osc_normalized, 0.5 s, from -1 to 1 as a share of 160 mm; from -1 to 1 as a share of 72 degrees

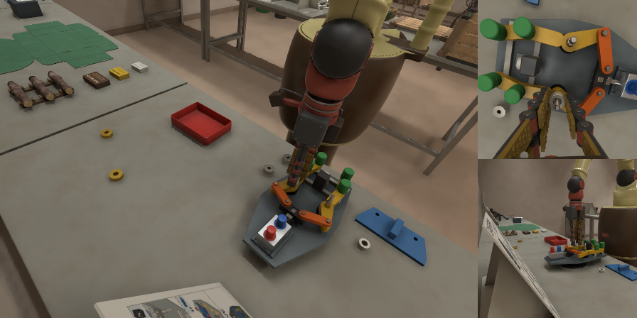R 531 121 96, 0 0 -100, 99 17 0, 22. Base. Camera 927 226 504, -60 -39 -70, -61 79 8

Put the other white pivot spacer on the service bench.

[0.002, -0.003, 0.242, 0.000, 0.000, 0.000, 0.84, 0.000, 0.000, 0.000]
